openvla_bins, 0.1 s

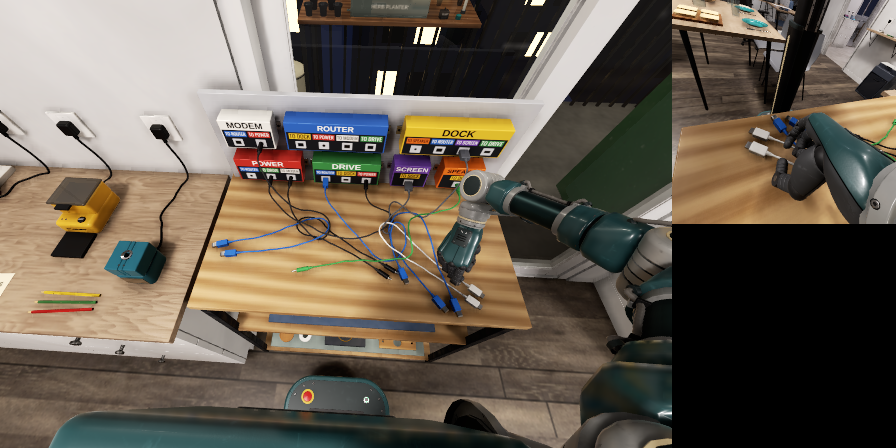R 314 128 676, 27 72 64, -69 61 -39, 7, tips 17 31 106, 18 63 107, 6 43 74, -10 40 66, -21 39 59. Base. Head 3 57. Camera 665, 0 -54 -84

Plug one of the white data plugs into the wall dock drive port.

129 130 128 128 127 129 14 128 128 128 128 127 128 128 128 128 128 128 128 128 128 128 128 128 128 128 128
